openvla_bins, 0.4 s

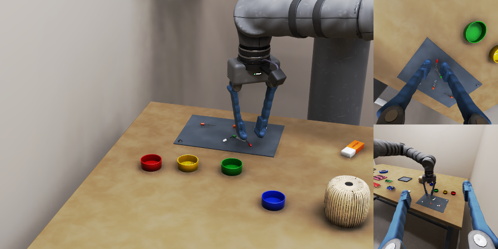R 44 -372 1515, 12 51 -85, -97 -11 -20, 124. L 137 13 1306, 1 89 45, -97 12 -21, 22. Camera 1487, -1 -89 -45

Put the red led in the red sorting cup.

128 128 128 128 128 128 255 128 143 131 128 128 128 27
